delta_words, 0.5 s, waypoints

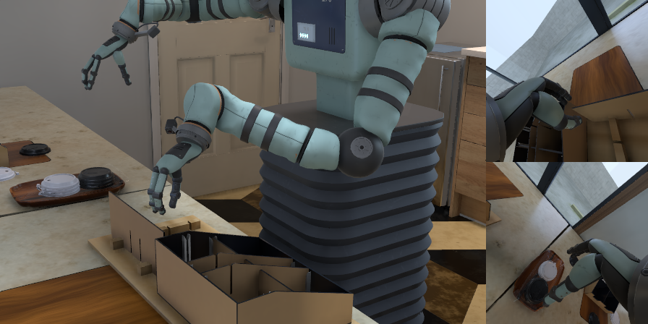R -323 279 1514, 0 100 0, -85 0 -52, 81, tips 13 -10 103, 18 89 104, 3 90 105. L -136 410 1048, -10 99 -12, 44 15 89, 34, tips 13 -16 104, 17 -63 105, 4 -63 105. Base. Camera 556, 0 30 95, 100 0 0

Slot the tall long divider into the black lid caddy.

R right 0 tipaway 0t500500500 L left 67 down 7 away 68 cw 29 tipright 3 open 1t500499500m500501500 B500500500
